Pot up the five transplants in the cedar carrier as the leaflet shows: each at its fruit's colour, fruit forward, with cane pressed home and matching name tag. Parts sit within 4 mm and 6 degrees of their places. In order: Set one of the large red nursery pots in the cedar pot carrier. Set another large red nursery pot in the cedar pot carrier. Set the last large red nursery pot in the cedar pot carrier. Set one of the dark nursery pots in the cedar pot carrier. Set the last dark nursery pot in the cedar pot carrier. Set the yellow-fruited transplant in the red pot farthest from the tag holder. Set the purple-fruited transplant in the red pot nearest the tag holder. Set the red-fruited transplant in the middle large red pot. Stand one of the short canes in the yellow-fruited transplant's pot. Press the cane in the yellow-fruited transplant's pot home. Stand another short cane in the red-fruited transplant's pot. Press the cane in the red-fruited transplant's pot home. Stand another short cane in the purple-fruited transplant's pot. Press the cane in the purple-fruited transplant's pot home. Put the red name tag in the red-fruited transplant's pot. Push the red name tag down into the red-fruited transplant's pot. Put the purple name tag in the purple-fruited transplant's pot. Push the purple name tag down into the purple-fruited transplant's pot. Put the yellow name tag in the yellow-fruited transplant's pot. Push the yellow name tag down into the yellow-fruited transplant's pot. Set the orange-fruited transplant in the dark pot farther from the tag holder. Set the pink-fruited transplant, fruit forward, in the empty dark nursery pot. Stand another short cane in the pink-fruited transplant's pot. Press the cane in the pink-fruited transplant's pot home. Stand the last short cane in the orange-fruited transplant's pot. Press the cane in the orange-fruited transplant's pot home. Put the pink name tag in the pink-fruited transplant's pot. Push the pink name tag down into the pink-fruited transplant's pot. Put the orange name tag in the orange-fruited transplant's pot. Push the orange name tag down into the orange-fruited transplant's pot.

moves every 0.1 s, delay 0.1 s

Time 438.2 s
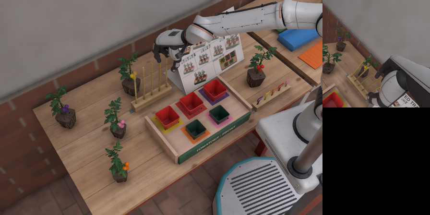C554 R504758490497600501422497563032t521529676i522603678m509562604r486557593l470555584e624652434

R470499543502495502500t500501500i500499500m500500501r500500501
R471499543502495502500t501506499i501494499m500500499r500500498l500500499
R471499542502495502500t500501500i500497500m500500501r500499500l500500501
R471499542502495502500t500504499i500495499m500500499r500500499l500500499
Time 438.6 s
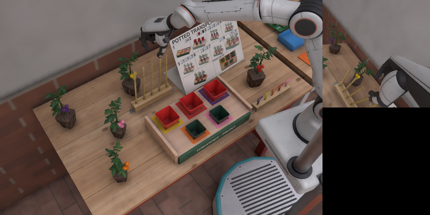C554 R490757509496600502417496556025t522534676i522598678m509562604r486557593l470555584e611660445

R471499541502495502500t500498500i500502500m500500501r500500501l500500501
R474499538502495502500i500502500
R479499529501496502500t500498501
R486500520501498502500
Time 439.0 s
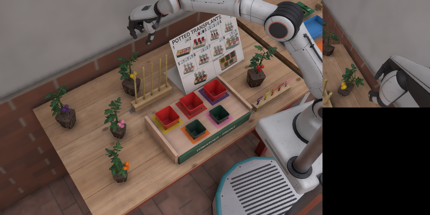C554 R477757526496600502413495549026t521533676i522599678m509562605r486557594l469555585e599674457

R494499510
hold
R501499499
hold
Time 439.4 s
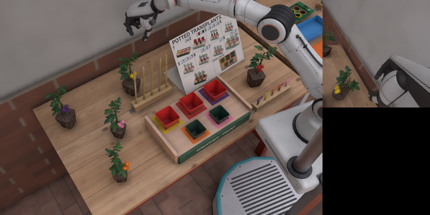C554 R474757530494600503413494548026t521533677i522599678m509562605r486557594l469555585e595680461

hold
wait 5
R502498499
hold
hold
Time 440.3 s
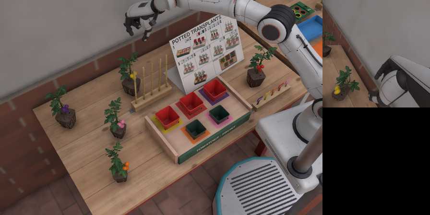C554 R474757530494600503413493548026t521533677i522599678m509562605r486557594l469555585e595680461

hold
R496500488
R490502477500501500500
R485502468501502500500
R483503466
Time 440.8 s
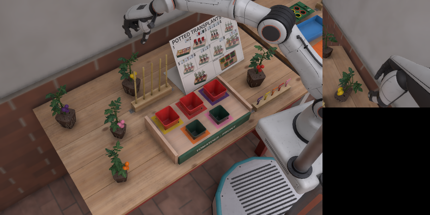C554 R471758526494600503413493549026t521533677i522599678m509562605r486557594l469555585e594679459

R485508468500501500500
R489515474500502500500
R494521485
R498525493
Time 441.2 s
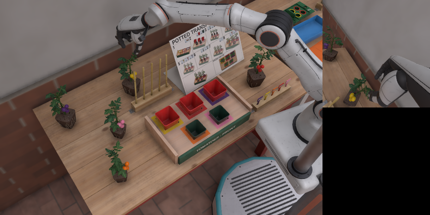C554 R465761514494600504414493551026t521533677i522599678m509562605r486557594l469555585e591680453

R501527499
R501526499t500504500i499499500
R502523500t500510500i499493500
R502520499t500513500i500489500
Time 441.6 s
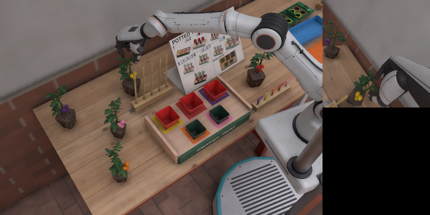C554 R464774511495600504415493551025t522534677i522599678m509562605r486557594l469555585e589683453

R501510500t500512500i501488500
Rt500511500i501488500
Rt500500499i500499500
Rt500505498i500495498m500500498r500500498l501500498
